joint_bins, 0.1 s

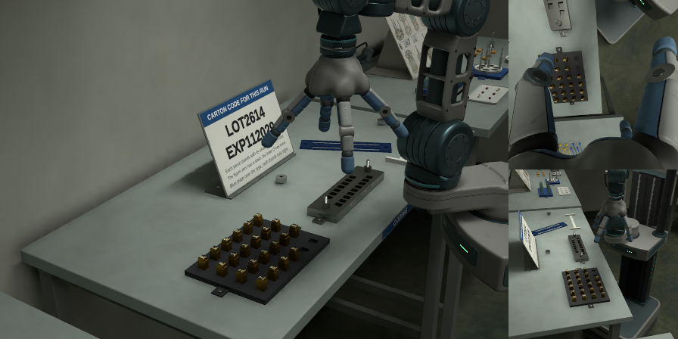R joints -4 -24 -12 96 0 96 -62, 458 137 1156, 0 0 -100, 0 100 0, 160, tips 0 -93 158, 119 0 142, 0 93 158, -119 0 142. Torso joints 578. Base. Camera 706 1186 1604, -9 -90 -42, -99 11 -3

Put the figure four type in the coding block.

128 128 128 128 128 128 128 255 128 129 128 128 128 128 128 127 128 128 128 128 128 128 128 128
